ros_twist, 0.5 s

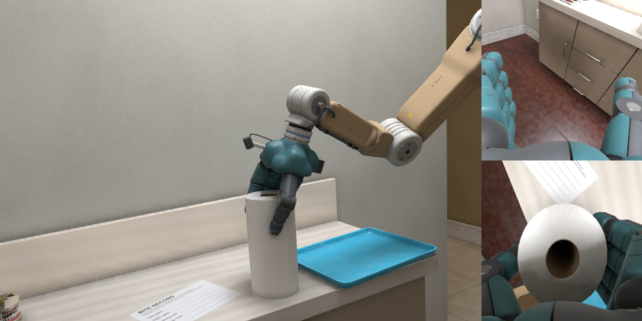R 609 -399 181, 33 -15 -93, -35 -94 2, 82, tips 0 -56 180, 43 52 184, 14 52 184, -14 52 184, -43 52 184. L 637 272 82, 60 -73 -32, -73 -67 16, 156, tips 0 97 180, 43 -93 183, 14 -93 183, -14 -93 183, -43 -93 183. Camera 1098 437 463, -44 -88 -15, -89 46 -8

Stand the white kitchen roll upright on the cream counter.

right_twist: {linear: {x: -0.021, y: -0.076, z: 0.002}, angular: {x: 0.00, y: 0.00, z: 0.00}}
right_gripper: {position: 0.068}
right_thumb: {thumb_x: 0.000, thumb_y: -0.002, thumb_z: 0.000}
right_index: {index_x: 0.000, index_y: 0.002, index_z: 0.000}
right_middle: {middle_x: 0.000, middle_y: 0.000, middle_z: 0.000}
right_ring: {ring_x: 0.000, ring_y: 0.000, ring_z: 0.000}
right_little: {little_x: 0.000, little_y: 0.000, little_z: 0.000}
left_twist: {linear: {x: -0.003, y: -0.001, z: 0.002}, angular: {x: 0.00, y: 0.00, z: 0.00}}
left_gripper: {position: 0.156}
left_thumb: {thumb_x: 0.000, thumb_y: 0.000, thumb_z: 0.000}
left_index: {index_x: 0.000, index_y: 0.000, index_z: 0.000}
left_middle: {middle_x: 0.000, middle_y: 0.000, middle_z: 0.000}
left_ring: {ring_x: 0.000, ring_y: 0.000, ring_z: 0.000}
left_little: {little_x: 0.000, little_y: 0.000, little_z: 0.000}
